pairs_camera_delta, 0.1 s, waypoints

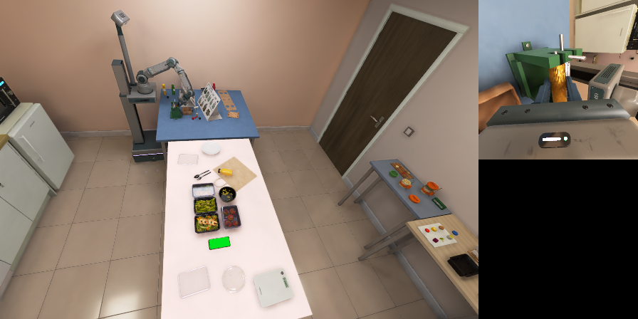R -706 -609 2259, -79 52 33, -58 -45 -68, 30. Base. Camera 1430, 13 -68 -72

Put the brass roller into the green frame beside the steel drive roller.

position x=-1 y=+5 z=+5 rotation rx=+0.1 ry=-0.4 rz=+0.3 grip=-10 | base forward=+0 left=+0 turn_left=+0.0
